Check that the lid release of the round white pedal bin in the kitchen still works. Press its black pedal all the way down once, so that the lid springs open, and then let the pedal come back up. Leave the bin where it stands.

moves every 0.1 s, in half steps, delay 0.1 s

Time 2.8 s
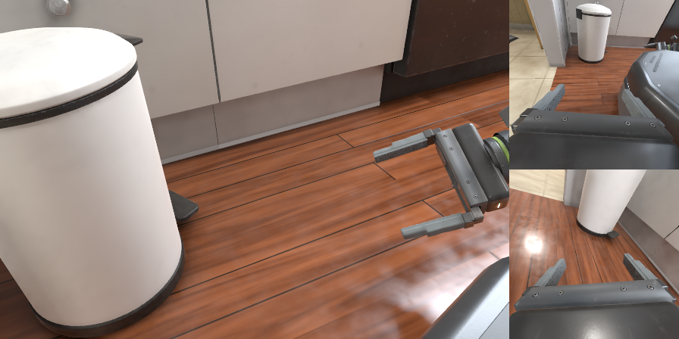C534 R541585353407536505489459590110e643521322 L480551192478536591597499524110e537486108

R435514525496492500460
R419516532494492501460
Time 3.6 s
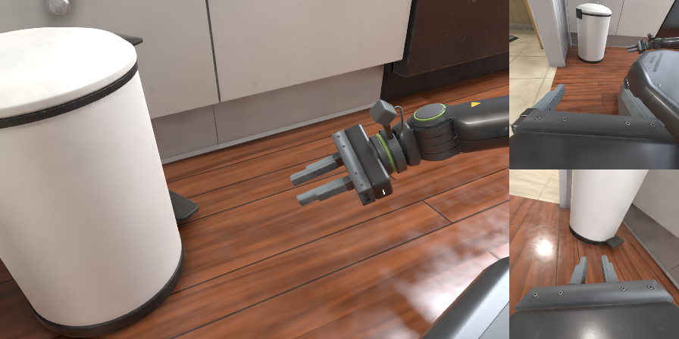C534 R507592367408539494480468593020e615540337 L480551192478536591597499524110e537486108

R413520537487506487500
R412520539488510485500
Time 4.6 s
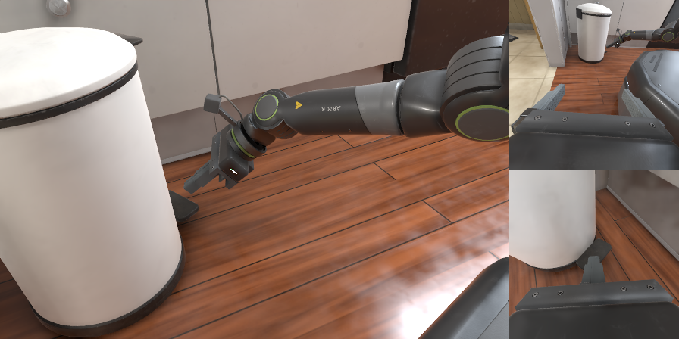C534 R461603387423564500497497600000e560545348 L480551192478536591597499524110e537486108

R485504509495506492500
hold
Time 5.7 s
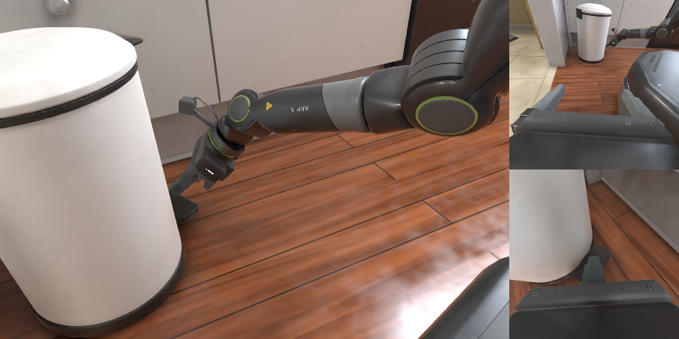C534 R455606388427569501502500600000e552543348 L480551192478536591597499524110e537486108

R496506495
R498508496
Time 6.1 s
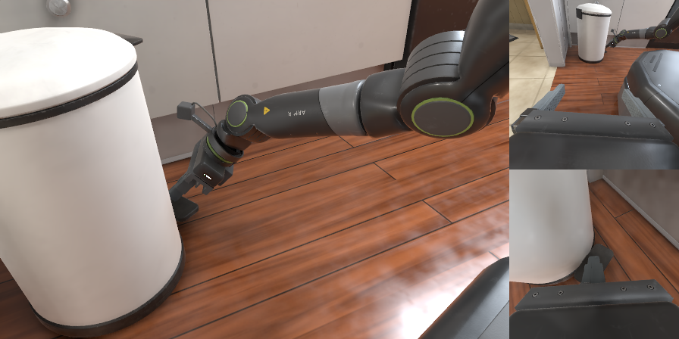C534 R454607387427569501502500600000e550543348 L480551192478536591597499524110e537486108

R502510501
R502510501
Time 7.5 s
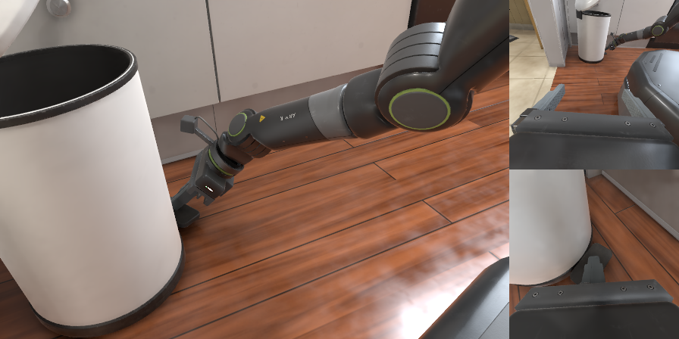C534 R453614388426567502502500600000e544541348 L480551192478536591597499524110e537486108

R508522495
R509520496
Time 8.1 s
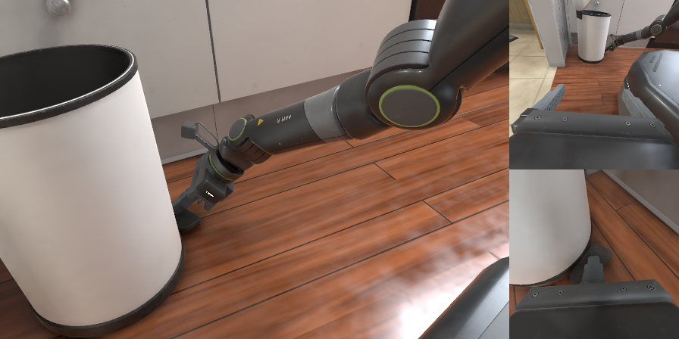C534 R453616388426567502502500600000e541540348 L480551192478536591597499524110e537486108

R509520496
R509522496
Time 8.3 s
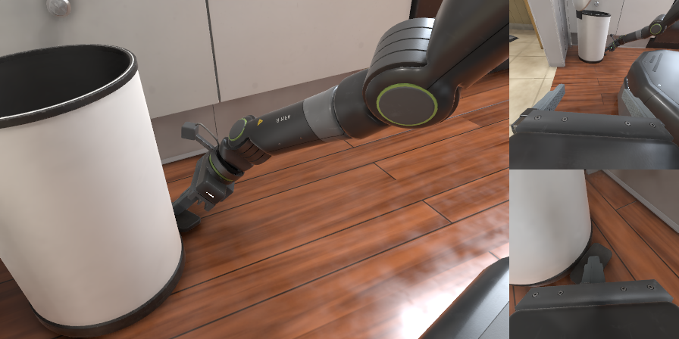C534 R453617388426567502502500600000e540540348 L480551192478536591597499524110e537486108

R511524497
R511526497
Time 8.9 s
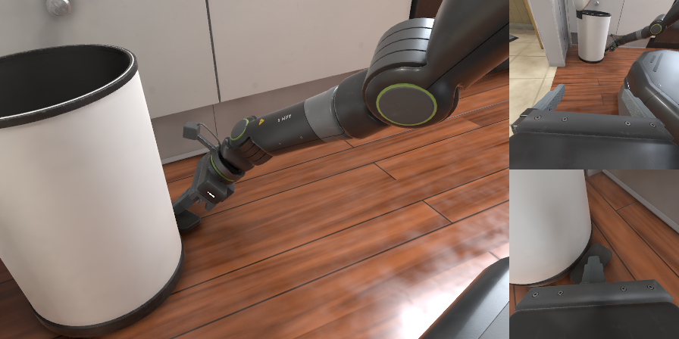C534 R453617388425566501502501600000e541540348 L480551192478536591597499524110e537486108

hold
hold
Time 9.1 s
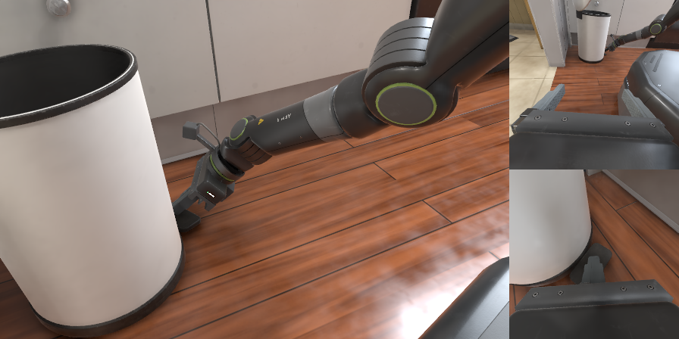C534 R453617388425567501502501600000e540540348 L480551192478536591597499524110e537486108

R500496500
R500488500
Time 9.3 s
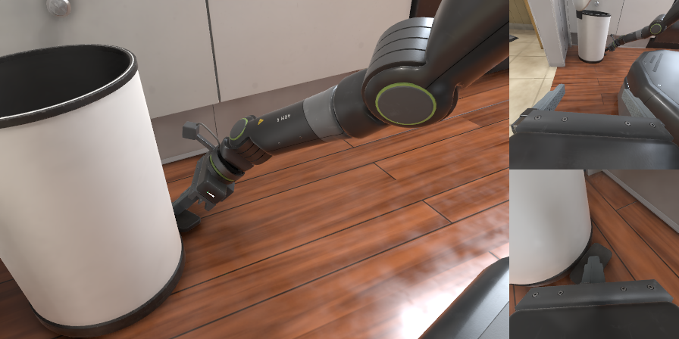C534 R453617388426567501502501600000e540539348 L480551192478536591597499524110e537486108

R500480500
R501478498
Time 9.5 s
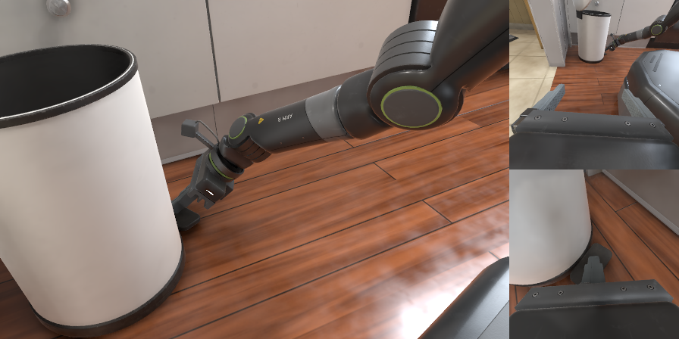C534 R453615388426567501502500600000e542540348 L480551192478536591597499524110e537486108

R500480500
R502482501
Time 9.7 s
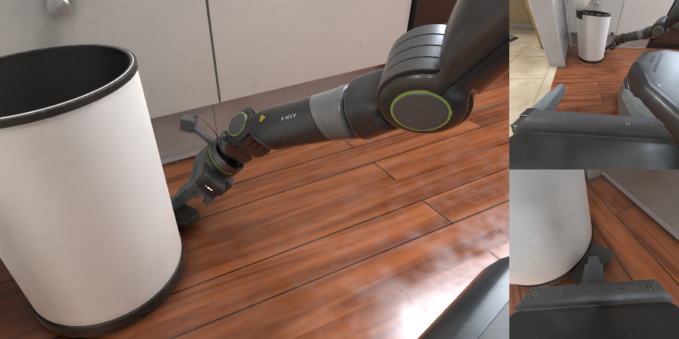C534 R453613388426567501502500600000e544541348 L480551192478536591597499524110e537486108

R500480500
R501482498500500500540
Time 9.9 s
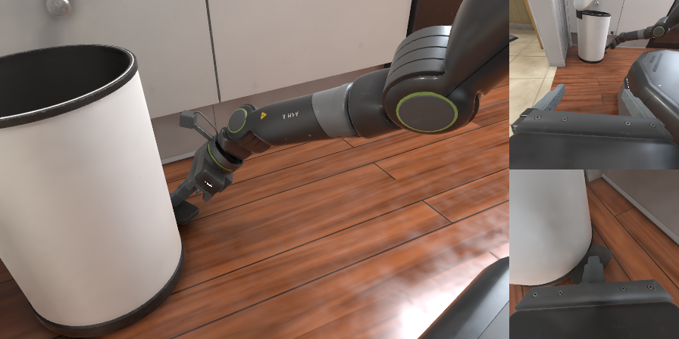C534 R453611388426567501502500600000e546542348 L480551192478536591597499524110e537486108

R500482500500500500540
R503478502500500500540
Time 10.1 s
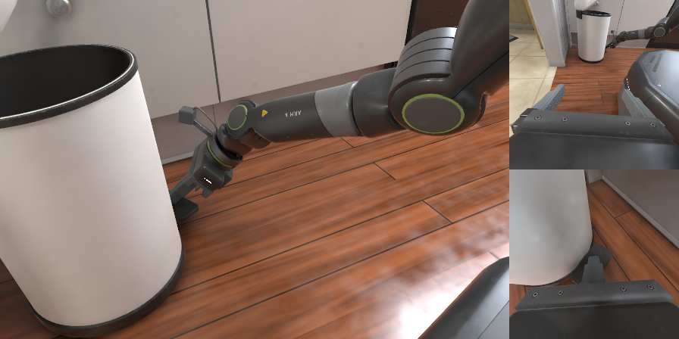C534 R453609388426567501502500600000e548542348 L480551192478536591597499524110e537486108

R511466505500500500540
R522456509500500500540
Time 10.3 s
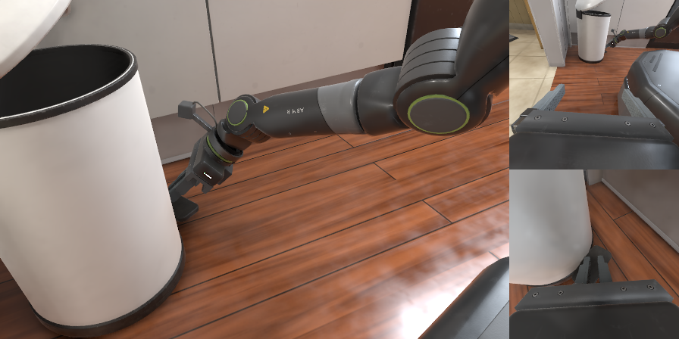C534 R454606388426567501502500600021e549543348 L480551192478536591597499524110e537486108

R539450517499500502540
R553448524499500502540
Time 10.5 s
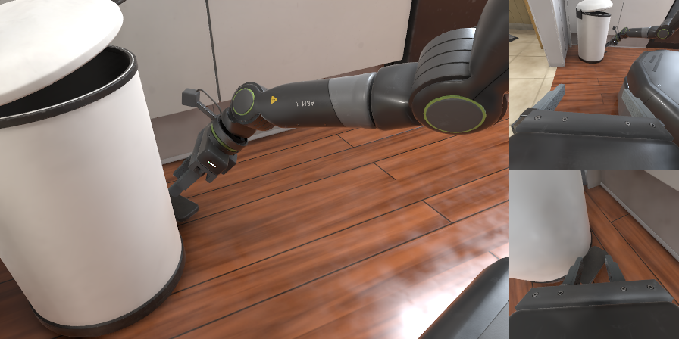C534 R457601390426567502502500600049e554543349 L480551192478536591597499524110e537486108

R563452528500500500540
R563458528500498500539
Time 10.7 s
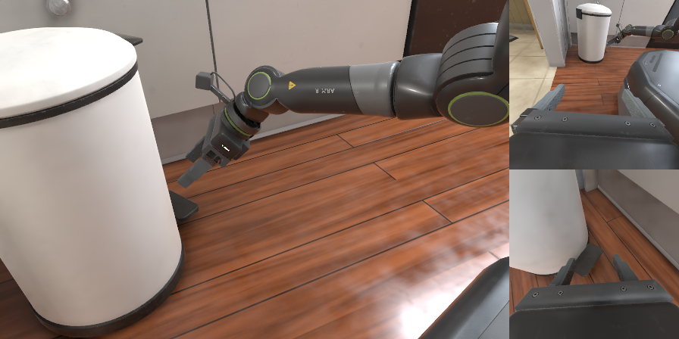C534 R464595393426567502502500600078e562543352 L480551192478536591597499524110e537486108

R552468523
R534478517
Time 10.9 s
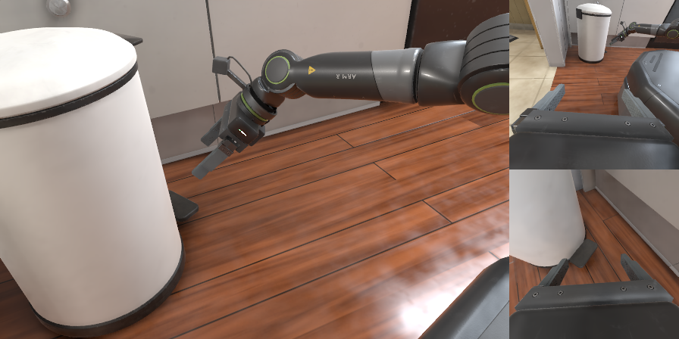C534 R470591395426567501502500600107e570541355 L480551192478536591597499524110e537486108

R518490509
hold
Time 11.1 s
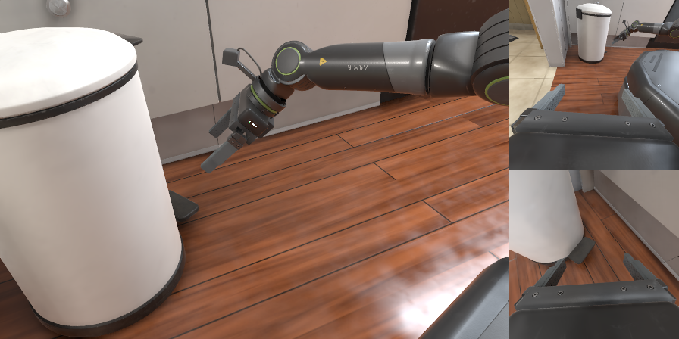C534 R473589397426567501502500600110e574540357 L480551192478536591597499524110e537486108

hold
hold
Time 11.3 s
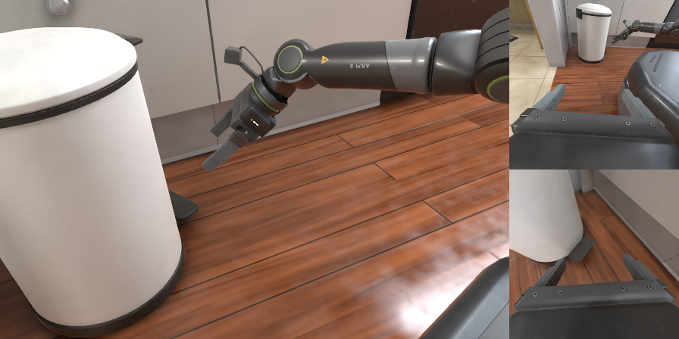C534 R474589397426567501501500600110e575540358 L480551192478536591597499524110e537486108

hold
hold
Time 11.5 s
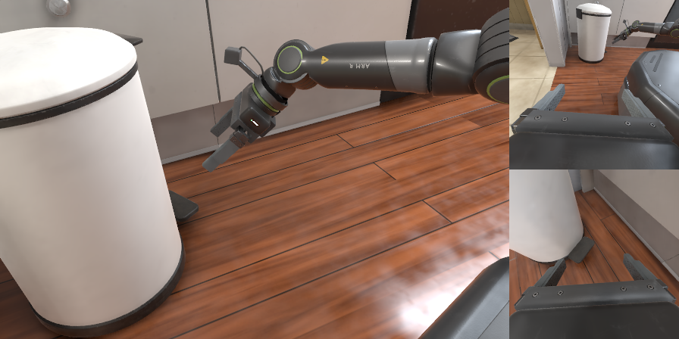C534 R474589397426567501501500600110e575540358 L480551192478536591597499524110e537486108

hold
hold
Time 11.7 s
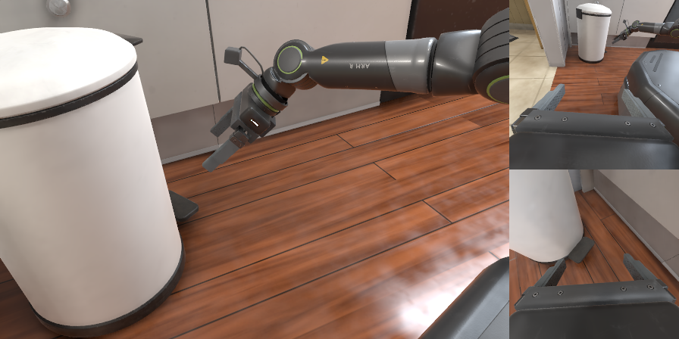C534 R474589397426567501501500600110e575540358 L480551192478536591597499524110e537486108

hold
hold
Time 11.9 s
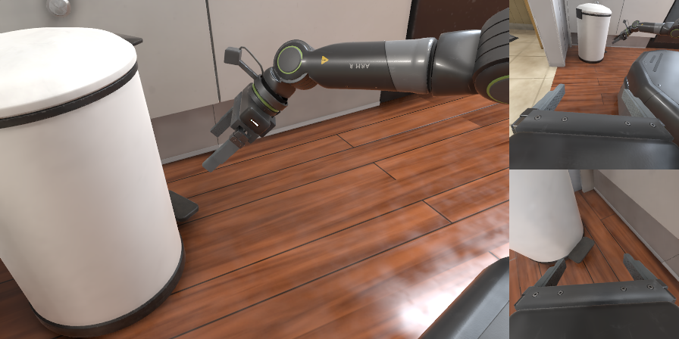C534 R474589397426567501501500600110e575540358 L480551192478536591597499524110e537486108

done
